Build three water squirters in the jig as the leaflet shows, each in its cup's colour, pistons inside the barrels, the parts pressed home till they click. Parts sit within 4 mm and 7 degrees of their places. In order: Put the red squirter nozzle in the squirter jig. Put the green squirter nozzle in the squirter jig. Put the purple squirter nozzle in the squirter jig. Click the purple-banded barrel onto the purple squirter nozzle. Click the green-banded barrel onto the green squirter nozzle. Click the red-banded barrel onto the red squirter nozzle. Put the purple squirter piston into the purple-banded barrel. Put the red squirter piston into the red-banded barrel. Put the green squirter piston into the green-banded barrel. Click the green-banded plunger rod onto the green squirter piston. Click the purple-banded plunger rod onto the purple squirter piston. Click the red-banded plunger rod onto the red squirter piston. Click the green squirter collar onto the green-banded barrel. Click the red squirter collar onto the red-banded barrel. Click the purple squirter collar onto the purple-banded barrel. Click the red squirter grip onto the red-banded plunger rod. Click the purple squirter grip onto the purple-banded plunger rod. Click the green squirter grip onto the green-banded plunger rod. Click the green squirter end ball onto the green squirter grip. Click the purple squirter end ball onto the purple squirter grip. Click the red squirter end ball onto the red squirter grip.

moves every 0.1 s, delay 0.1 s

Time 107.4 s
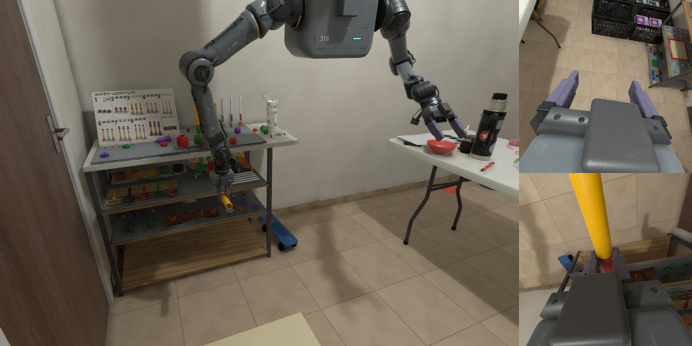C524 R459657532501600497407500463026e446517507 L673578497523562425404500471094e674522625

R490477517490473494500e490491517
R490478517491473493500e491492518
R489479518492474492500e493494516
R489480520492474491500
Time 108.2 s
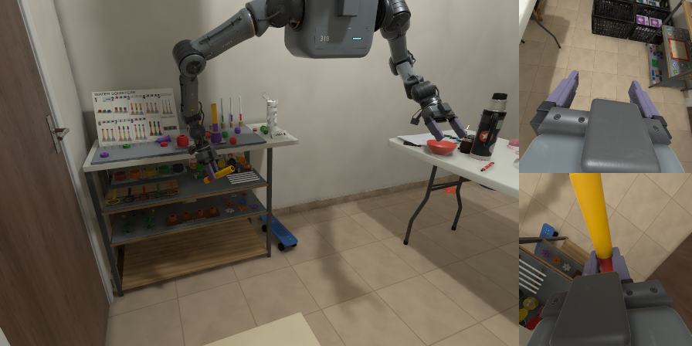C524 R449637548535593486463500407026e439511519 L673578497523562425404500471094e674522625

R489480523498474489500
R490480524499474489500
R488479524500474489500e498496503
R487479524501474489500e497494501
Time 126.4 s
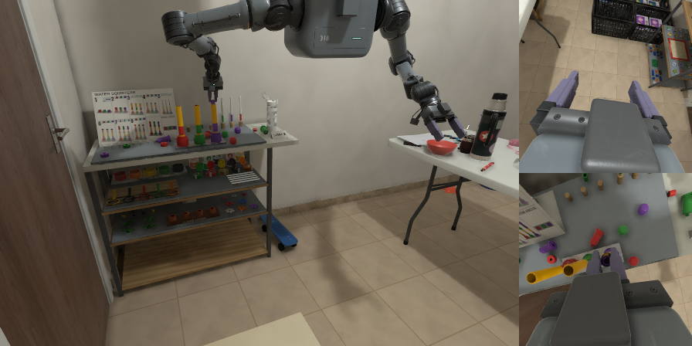C524 R440567632486586549597501525020e430487528 L673578497523562425404500471094e674522625

R502501498
R502495498498500499500
R501488500498500499500
R500486500
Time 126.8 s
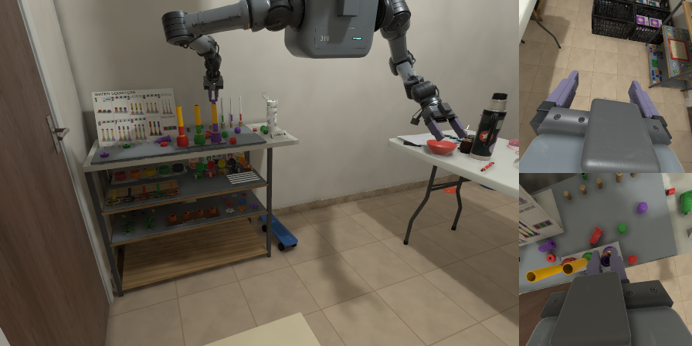C524 R440565631487587548597500525020e430487528 L673578497523562425404500471094e674522625

R499492499499500500500
hold
R500499501
hold
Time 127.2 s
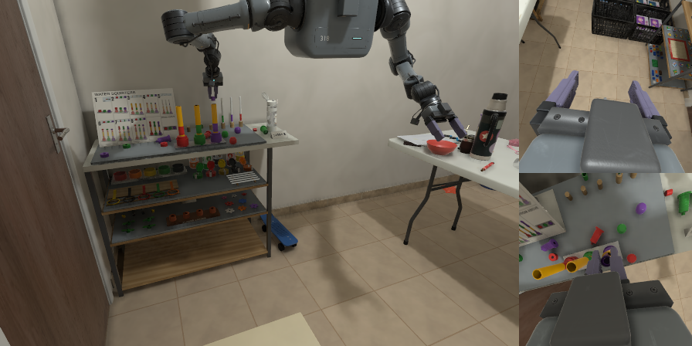C524 R440562631488588547597500525020e430486528 L673578497523562425404500471094e674522625

hold
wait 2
R501504500501500500500
R501508500502500500500
R500510500502500500500
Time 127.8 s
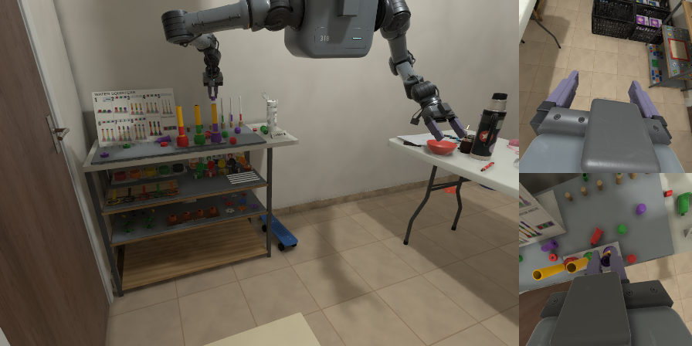C524 R440562631488587547597500525020e430486528 L673578497523562425404500471094e674522625

R500511500
R500510500
R500508500
hold
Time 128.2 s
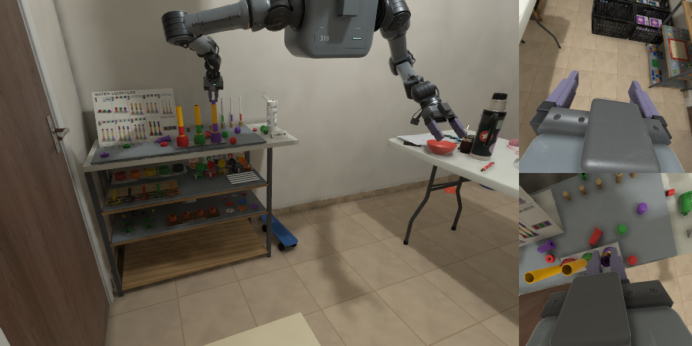C524 R440567631488586549597500525020e430487527 L673578497523562425404500471094e674522625

R501507498
hold
hold
R502501498
R502495498498500500500
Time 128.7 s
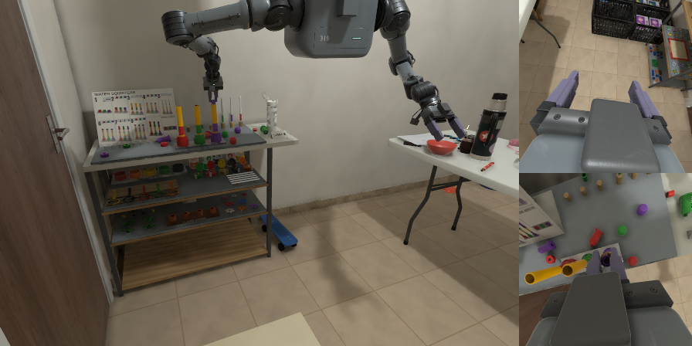C524 R440567632487586549597500525020e430487527 L673578497523562425404500471094e674522625

R500488500498500500500
R499485501498500500500
R500491500
hold
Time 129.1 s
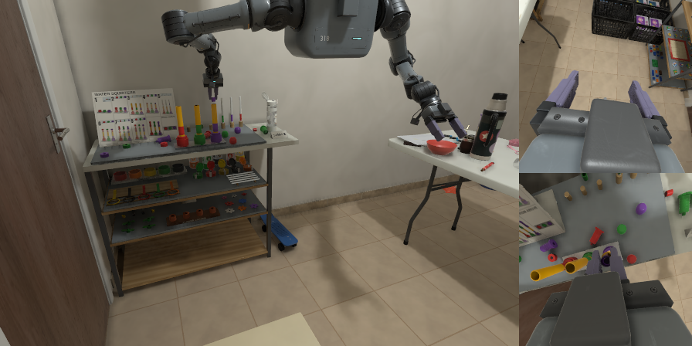C524 R440563631488587547597500525020e430486528 L673578497523562425404500471094e674522625

hold
hold
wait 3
R499501500501500500500
R499503500503500500500
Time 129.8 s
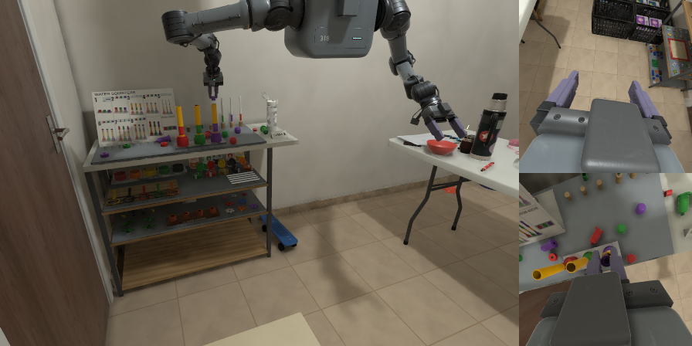C524 R441562631488588547597500525020e430486528 L673578497523562425404500471094e674522625

R500504500504500501500
R501504500504500501500
R500504500505501501500
R499503500505501501500
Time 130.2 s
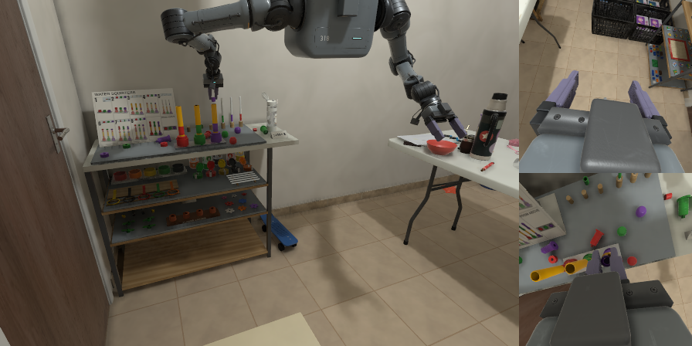C524 R440564631487585551597500525020e430486526 L673578497523562425404500471094e674522625

R499502500504500501500
R500503500503499500500
R500502500502500500500
hold
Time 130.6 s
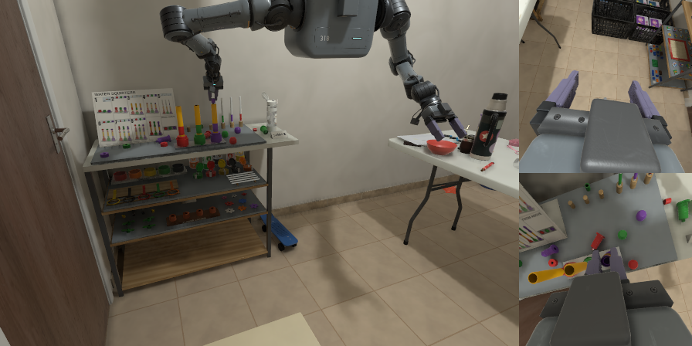C524 R440565632486582556597500525020e430484523 L673578497523562425404500471094e674522625

hold
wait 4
R501500500
R501501501
R501504501
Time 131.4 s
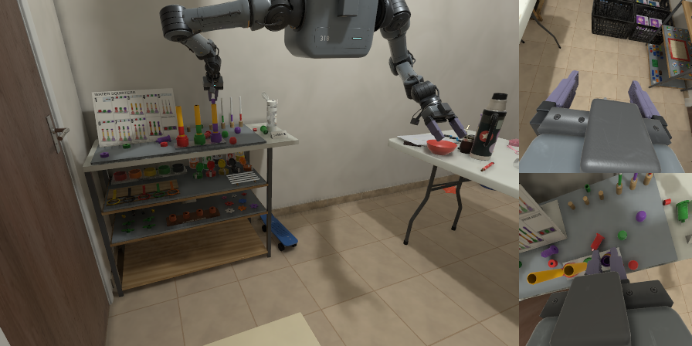C524 R440565631486581557597500525020e430484523 L673578497523562425404500471094e674522625

R501506500
R500507499
R500506500
R500503500
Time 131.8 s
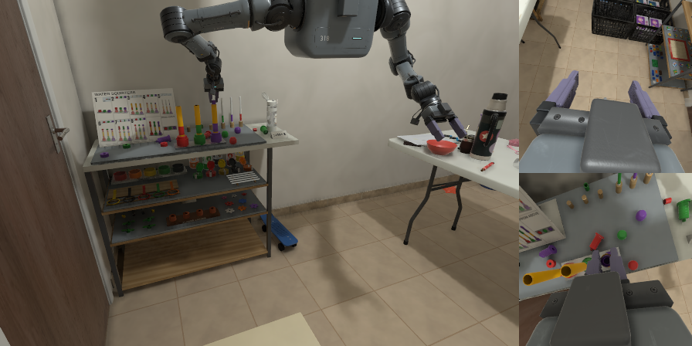C524 R441567632486581557597500525020e430485523 L673578497523562425404500471094e674522625

hold
hold
hold
R500500500500500500518
hold
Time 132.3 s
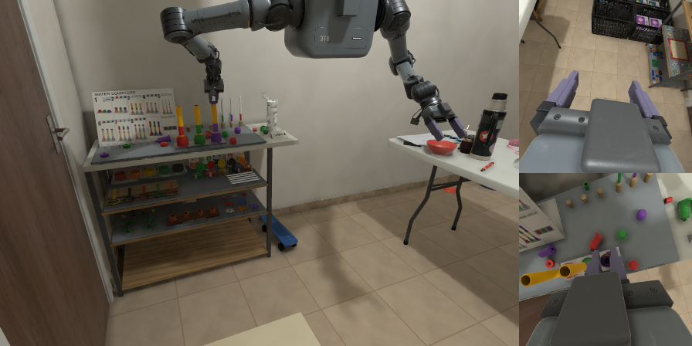C524 R441568632486581557597500525020e430485524 L673578497523562425404500471094e674522625

hold
hold
hold
hold
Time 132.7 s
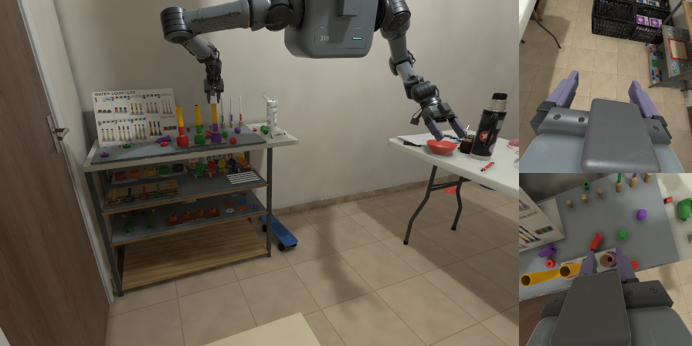C524 R441568632486581557597500525038e430485524 L673578497523562425404500471094e674522625

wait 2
R500498500 L500498500
R500493500e500494500 L500492500e500493500
R500485501e500486501 L500485500e500485500
R500478501e500481500 L500479500e501479500
R500476500e500479500 L500476500e502478500
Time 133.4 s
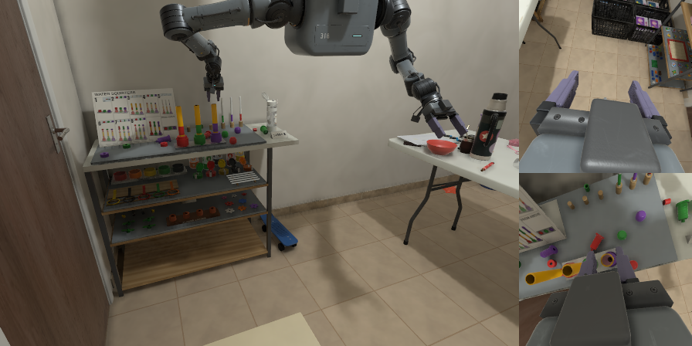C524 R441564632486581557597500525038e430482524 L673574497523562425404500471094e674518625

R500477499e500479500 L500477500e501479500
R500480500e500480500 L500480500e500480500
R500481500e500480501 L500480500e500480500
R500481500e500481501 L500480500e500481500
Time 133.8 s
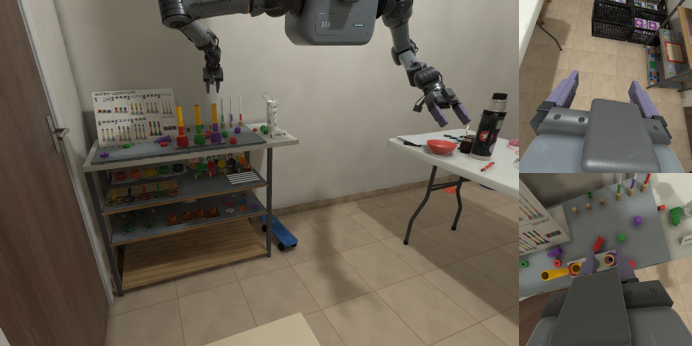C524 R440555632486581557597500525038e430473523 L673565497523562425404500471094e675509625

R500482500e500482500 L500482500e499482500
R500482500e500482500 L500482500e499481500
R500484500e500482501 L500484500e498482499
R500491500e500487502 L500491500e498487499
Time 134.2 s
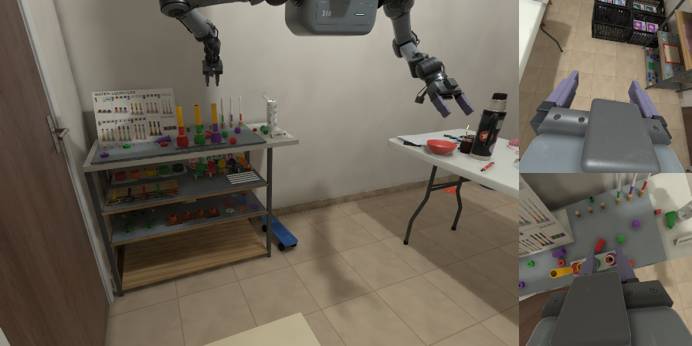C524 R440546632486581557597500525038e430464523 L673555497523562425404500471094e675500625

hold
hold
hold
hold
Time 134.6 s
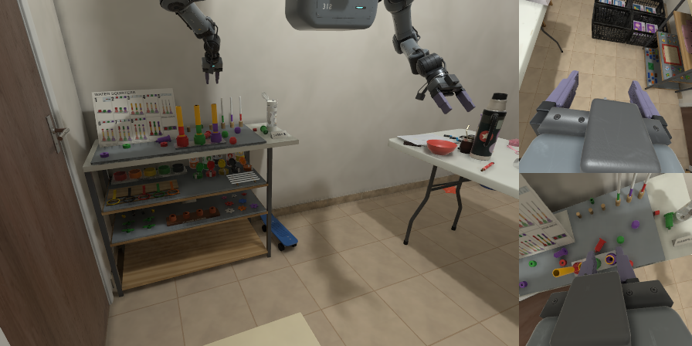C524 R441544632486581557597500525038e430461524 L673553497523562425404500471094e674497625

hold
R503505503500500500503
R508513507
R515524512498499500500
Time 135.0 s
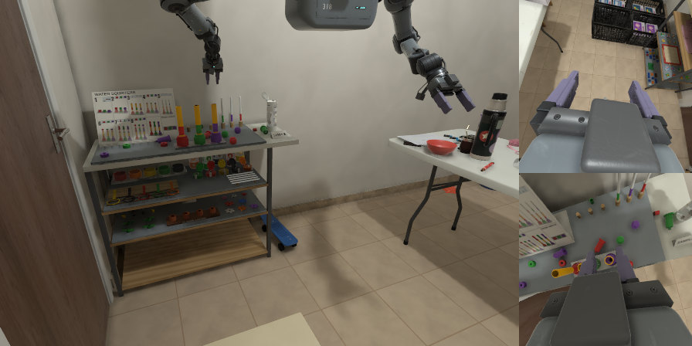C524 R441545633486581557597500525038e430462524 L673553497523562425404500471094e674497625

R520533517
R523539521497499499500
R525543521496498499500
R525542522497498499500
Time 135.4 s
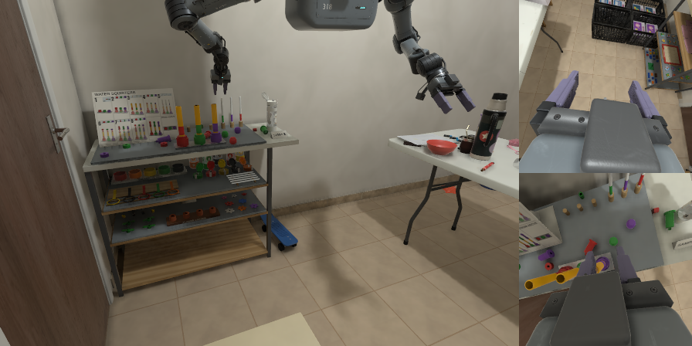C524 R449558639486583554597500526041e433474535 L673553497523562425404500471094e674497625

R525543521497499499500
R525543521497499500500
R525542521497498500500
R524540520497498499500
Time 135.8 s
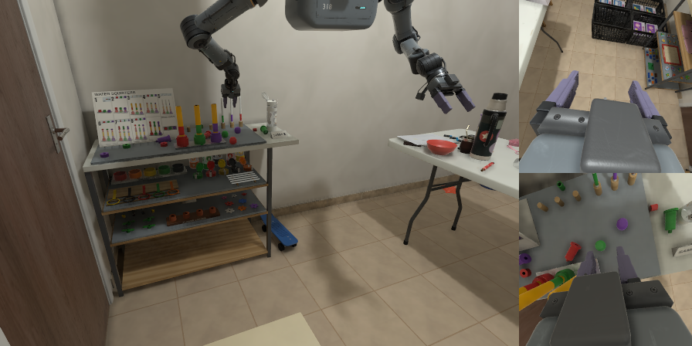C524 R461580651486586548596500528041e441490549 L673553497523562425404500471094e674497625

R522536518498499499500
R516526513
R509516508499500500500
R503507504
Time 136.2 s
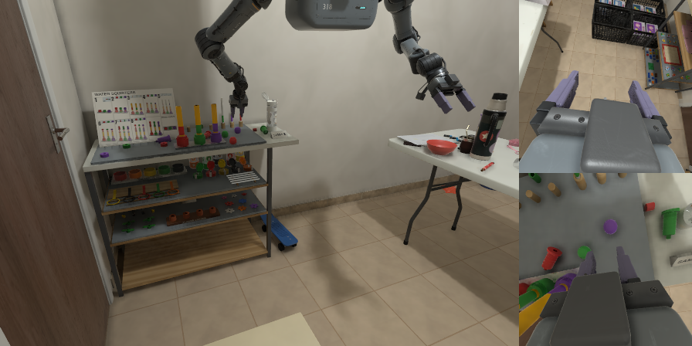C524 R469594658486588546595500530041e451499561 L673553497523562425404500471094e674497625

R501502501
hold
hold
hold
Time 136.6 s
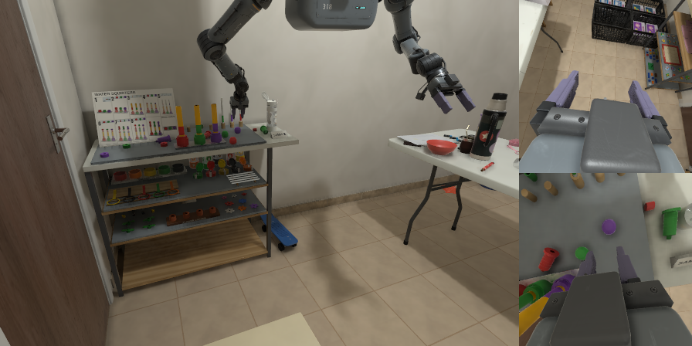C524 R470595659486588545595500530041e453500562 L673553497523562425404500471094e674497625

hold
R499500499 B500500499
B500500498
R499500498500499500500 B500500498
R499500498 B500500498
R498500497 B500499497
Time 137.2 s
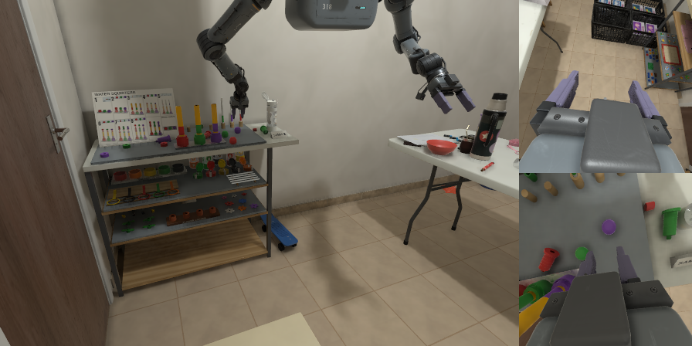C524 R470595659486588545596500530041e453500562 L673553496523562425404500471094e675497624

R498500497500499500500 B500499496
R497500497 B499499495
R497500497500499500500 B499500495
R496499497 B500500494
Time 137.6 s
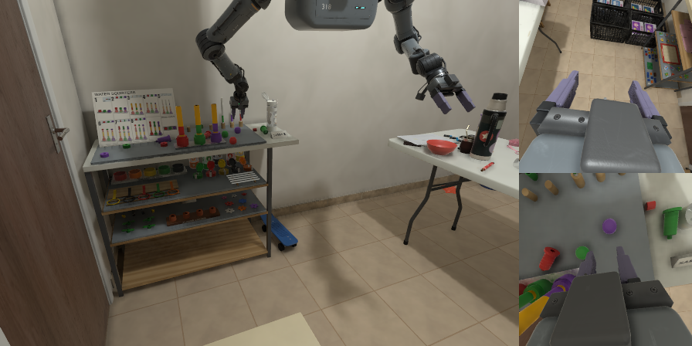C524 R469595659486588545595500530041e452500563 L672553495522562425404500472094e675497623

R496500495500499500500 B500499494
R496500495500498500500 B500499493
R496500496 B499499493
R497500495500499500500 B499499492
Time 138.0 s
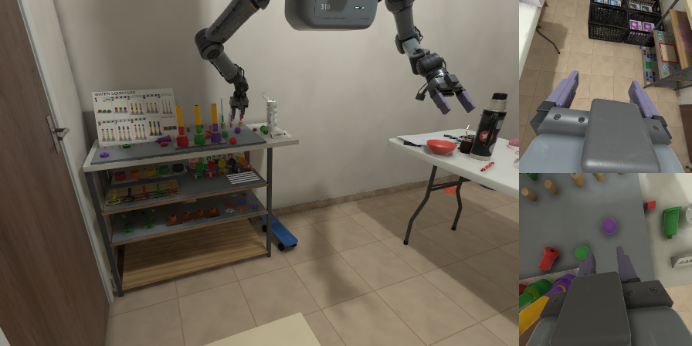C524 R469595659486588545595500530041e450500563 L670553493520562424403500474094e676497621

R495500494500498500500 B499499492
R494499493500498500500 B500499491
R494500493500498500500 B500499490
R494500493500498500500 B499499490
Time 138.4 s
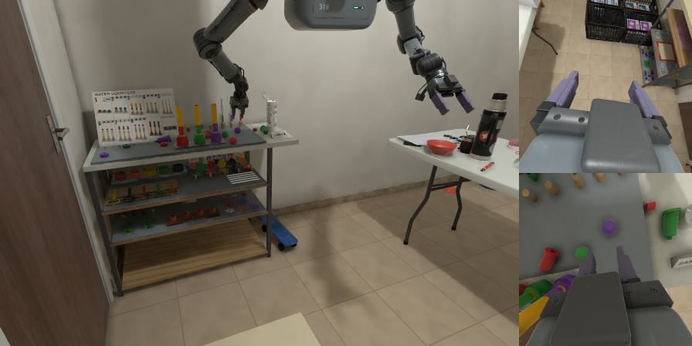C524 R469595659486588545595500530041e449499565 L668553491519562424403500476094e677497618

R494500493500498500500 B499499490
R493500493500498500500 B499499489
R493500491500498500500 B499499488
R494500491500497500500 B500499488
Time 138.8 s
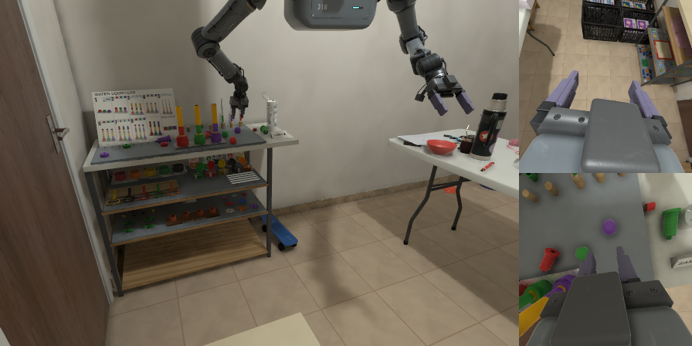C524 R469595659486588545595500530041e446498566 L665553488516562423402500480094e678497615

R493500491500497500500 B500499487
R492501490500498500500 B499498487
R492500492500498500500 B499498486
R492499491500497500500 B499499486
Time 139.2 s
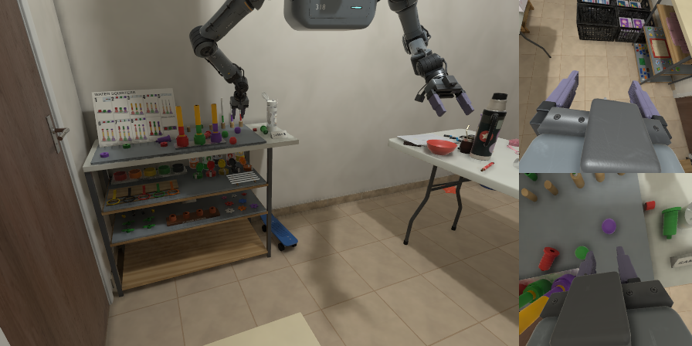C524 R470595659486588545596500530041e444497568 L661553484513562423401500484094e680497611

R492500489500497500500 B499499485
R492501489500497500500 B499498485
R490500489500497500500 B499498484
R490500489500497500500 B499498484
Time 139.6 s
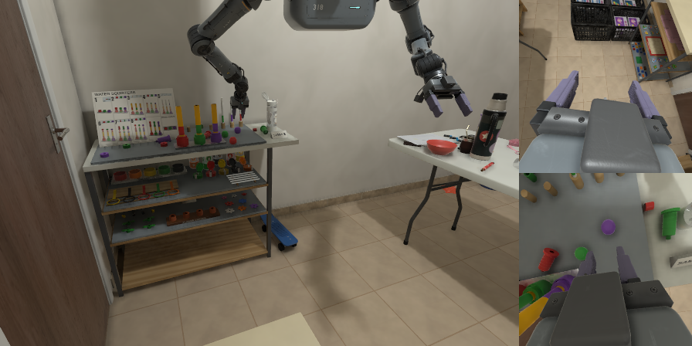C524 R470595659486588546596500530041e441496570 L657553480509562422401500488094e681497606

R491500488500497500500 B499498484
R490500488500496500500 B499498483
R490500488500496500500 B499498482
R491500488500497500500 B499498482
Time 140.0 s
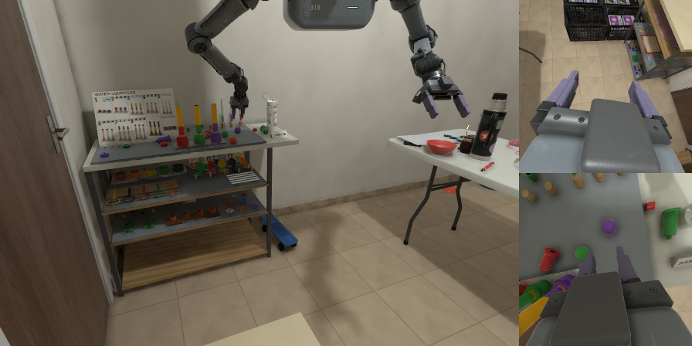C524 R469595659486588546595500530041e438494574 L652553476505562422400500493094e682497600

R490500487500497500500 B499498482
R489500486500496500500 B499498481
R489500486500496500500 B498498481
R489500486500496500500 B498498481
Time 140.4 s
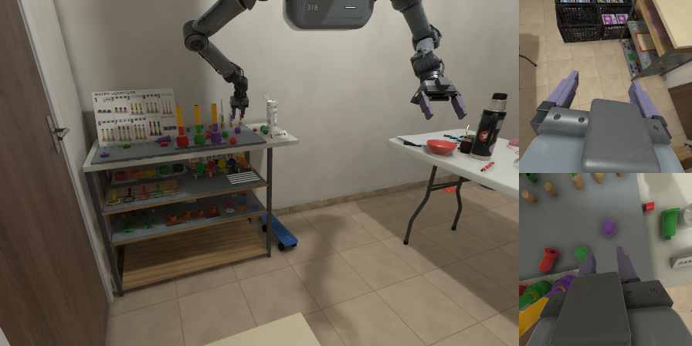C524 R470595659486588546596500530041e435492578 L646553472501562422400500499094e683497594

R489500487500496500500 B499498480
R488501486500496500500 B499498480
R488501485500496500500 B499498480
R488499486500496500500 B499498479
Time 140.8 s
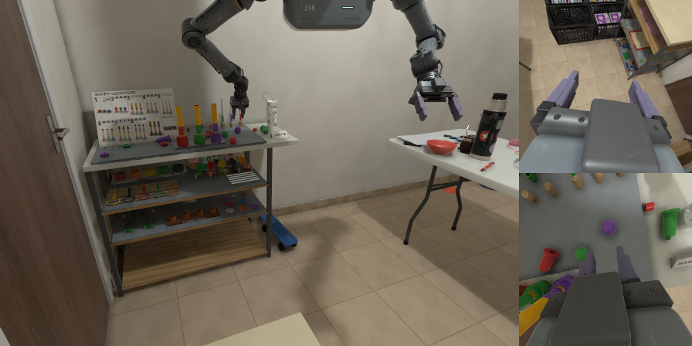C524 R470595659486588546596500530041e432489583 L639553468496562422400500505094e684497587

R488499485500496500500 B499498478
R488500485500496500500 B498498478
R488501485500496500500 B498498478
R487501485500496500500 B499497478
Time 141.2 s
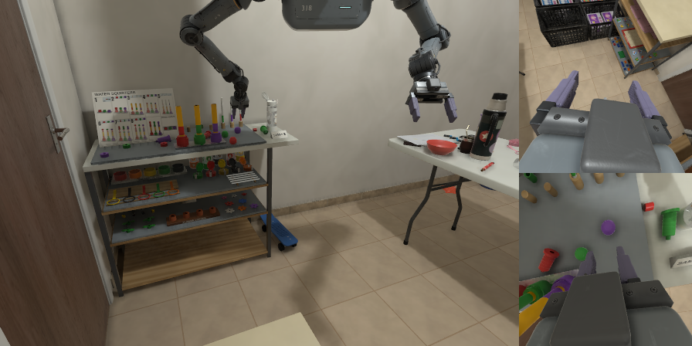C524 R470595659486588546596500529041e430486589 L632553463491562422401500512094e685497580

R486500484500495500500 B499498478
R486500483500495500500 B498498478
R488500484500496500500 B497499477
R486500484500496500500 B498499477
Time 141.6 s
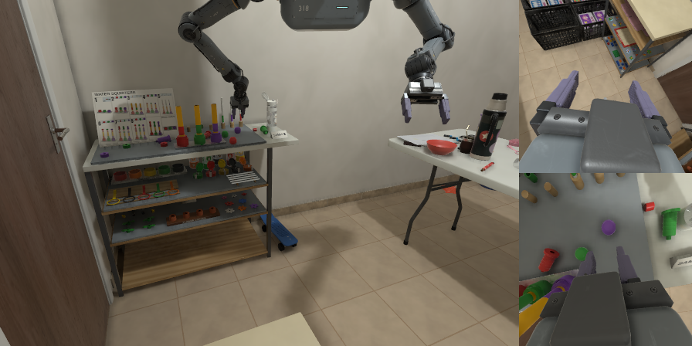C524 R470595659486588546596500529041e428483595 L624553460486562423402500518094e684497572

R485500484500495500500 B498499477
R485500482500495500500 B498498477
R486500483500496500500 B498498476
R485500483500496500500 B498498476
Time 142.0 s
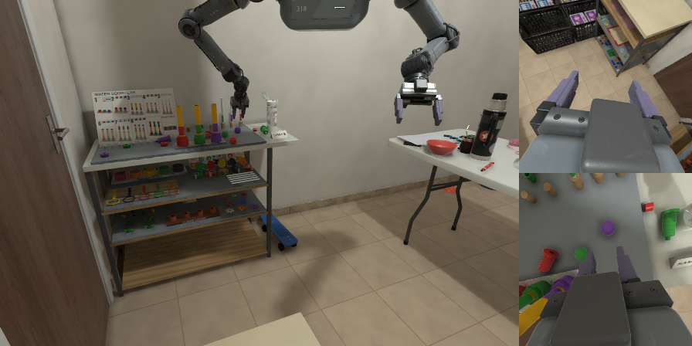C524 R470595660486588546596500529041e427479603 L615553457480562424403500526094e684497565

R485500483500495500500 B497499476
R486500483500495500500 B497499476
R486500482500495500500 B498498475
R485500482500495500500 B498498475
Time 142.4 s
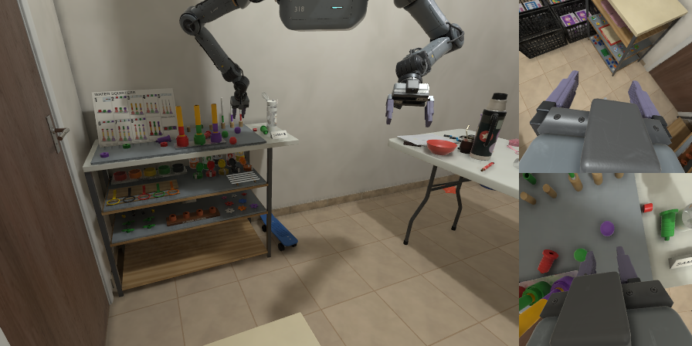C524 R470595660486588546596500529041e427475612 L608553455475562426405500532094e684497557

R484500482500495500500 B498498475
R486500483500495500500 B498498476
R485500482500495500500 B498498476
R485500482500496500500 B498498475
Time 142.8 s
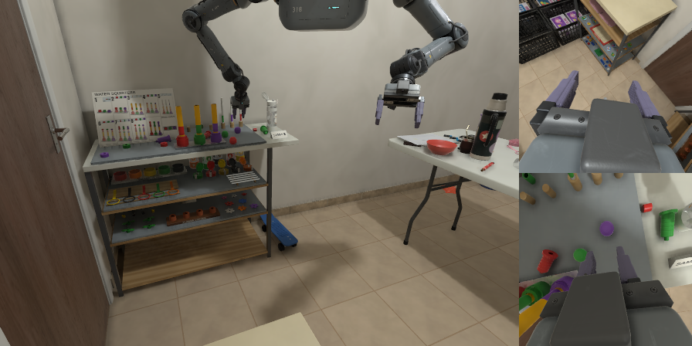C524 R471595660486588546596500529041e428472622 L597553452468562428408500540094e682497548

R485501482500496500500 B498498475
R485500482500495500500 B498498475
R485500482500495500500 B498498475
R486500483500495500500 B498497475
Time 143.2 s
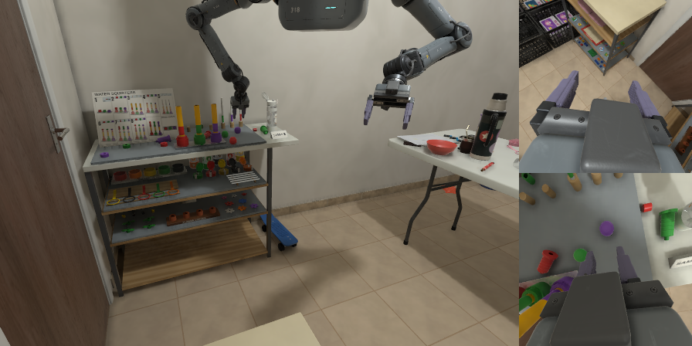C524 R471595660487588546596500528041e431470632 L589553451464562431411500546094e679497540

R486501482500495500500 B498497475
R485500482500495500500 B498498475
R485500482500495500500 B498498475
R486500482500495501500 B498498475
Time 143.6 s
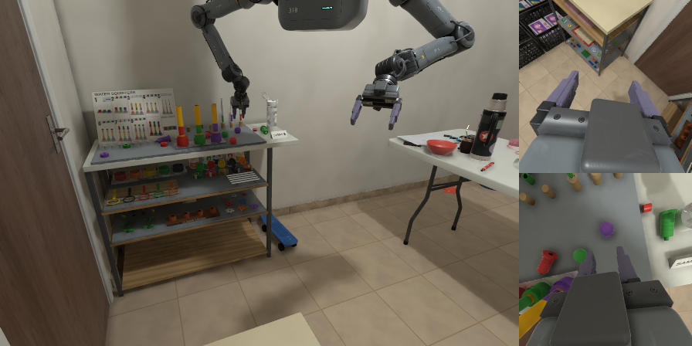C524 R471595660487588546596500528041e434469642 L578553451458562434416500554094e676497532

R486500483500495500500 B498497475
R487501482500495500500 B498497476
R485500483500495500500 B498497476
R485500482500495500500 B499498475
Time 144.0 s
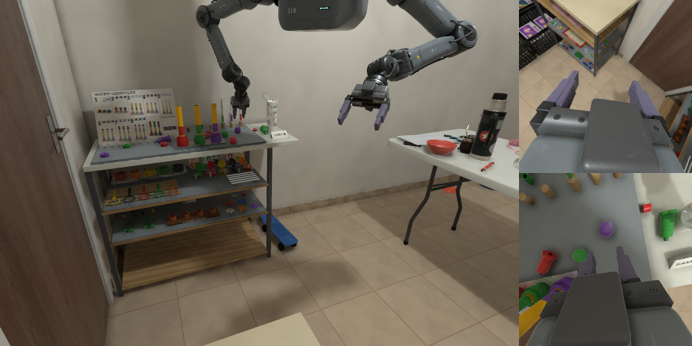C524 R471595661487588546596500529041e439469652 L569553451453562437420500560094e672497525

R486500483500496500500 B499498475
R487500482500496500500 B498497476
R487500483500495500500 B498497476
R486500484500495500500 B498497476
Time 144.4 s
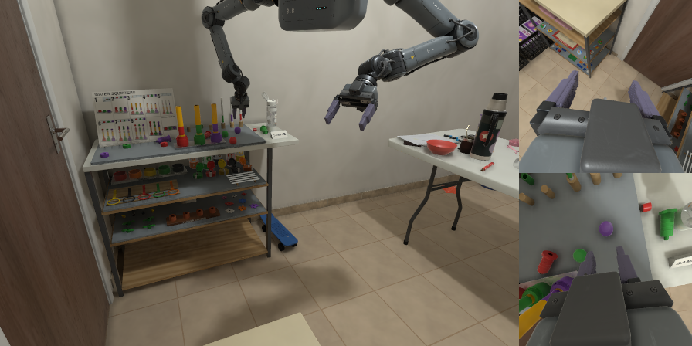C524 R471595661487588546596500528041e444470660 L558553452448562441425500566094e668497518

R486500483500495500500 B499498476
R487500484500495500500e495505493 B499498476
R487501483500496500500 B499498477
R486500483500496500500 B498497477
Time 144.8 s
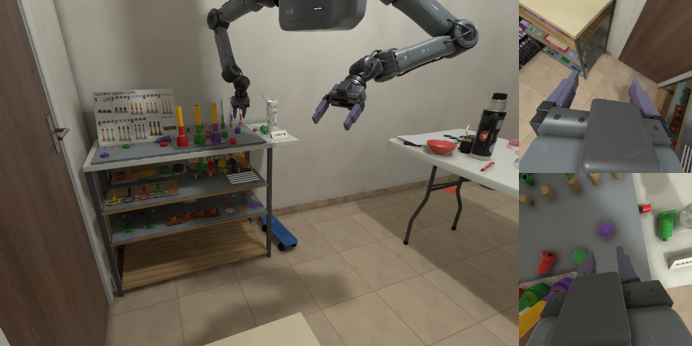C524 R471595661487588546596500528041e449472668 L549553454444562445430500572094e663497511

R487499484500495500500 B498497477
R488500485500495501500 B498497477
R488501484500496500500 B499498477
R488500485500496500500 B499498478
